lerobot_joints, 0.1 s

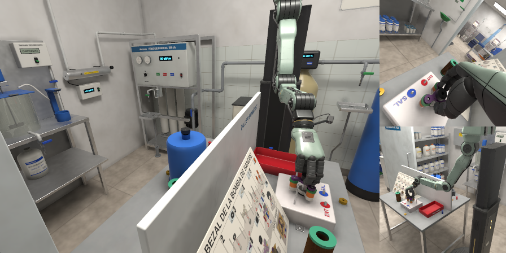R joints -14 22 74 0 -58 -1, 711 173 142, 0 0 -100, 97 24 0, 42, tips 19 25 148, 31 87 150, 8 87 150, -13 48 79. Torso joints 823. Base. Camera 1381 85 576, -80 -46 -38, -47 88 -5
{"j1.pos": -13.5, "j2.pos": 22.0, "j3.pos": 73.7, "j4.pos": 0.5, "j5.pos": -58.4, "j6.pos": -0.6, "grip.pos": 37, "thumb_x.pos": 19.1, "thumb_y.pos": 25.2, "thumb_z.pos": 148.1, "index_x.pos": 30.7, "index_y.pos": 86.9, "index_z.pos": 150.2, "middle_x.pos": 8.0, "middle_y.pos": 86.7, "middle_z.pos": 150.1, "ring_x.pos": -13.3, "ring_y.pos": 48.4, "ring_z.pos": 79.3, "t1.pos": 822.6, "forward.pos": 0.0, "left.pos": 0.0, "turn_left.pos": 0.0}

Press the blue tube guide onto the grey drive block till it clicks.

{"j1.pos": -13.9, "j2.pos": 21.9, "j3.pos": 77.5, "j4.pos": -0.5, "j5.pos": -62.7, "j6.pos": 0.9, "grip.pos": 31, "thumb_x.pos": 19.1, "thumb_y.pos": 29.2, "thumb_z.pos": 149.1, "index_x.pos": 30.8, "index_y.pos": 81.9, "index_z.pos": 150.2, "middle_x.pos": 8.0, "middle_y.pos": 81.7, "middle_z.pos": 150.2, "ring_x.pos": -13.3, "ring_y.pos": 48.4, "ring_z.pos": 79.4, "t1.pos": 822.6, "forward.pos": 0.0, "left.pos": 0.0, "turn_left.pos": 0.0}
